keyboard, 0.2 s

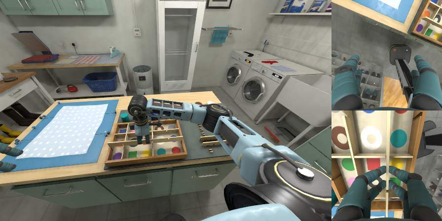R -106 487 326, 0 100 -2, 13 -2 -99, 0, tips 19 -5 130, 19 9 130, -19 8 131, -19 -6 130. L -402 243 83, 0 100 0, 89 0 45, 112, tips 19 66 131, 19 -66 131, -19 -66 131, -19 66 131. Base. Head -26 41. Camera 581, 0 66 75, 100 0 0

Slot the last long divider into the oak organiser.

R> f4
